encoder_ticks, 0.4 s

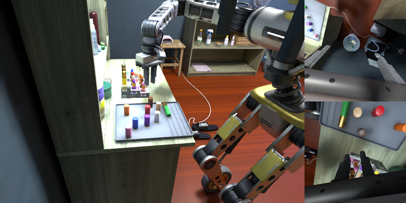R joints 101 55 -109 106 -86 78 -62, 429 -245 99, -1 3 -100, 93 37 0, 24. L joints 134 37 -107 72 -60 110 -144, 460 241 407, 0 0 -100, 0 100 0, 110. Torso joints 332. Base. Camera 680 458 469, -30 -79 -53, -94 33 5
3194,2673,808,3259,1074,2930,1343,24,3572,2464,834,2872,1369,3304,412,110,332,0,0,2048

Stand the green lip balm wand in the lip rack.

3131,2736,838,3267,1166,2836,1373,24,3572,2464,834,2872,1369,3304,412,110,332,0,0,2048
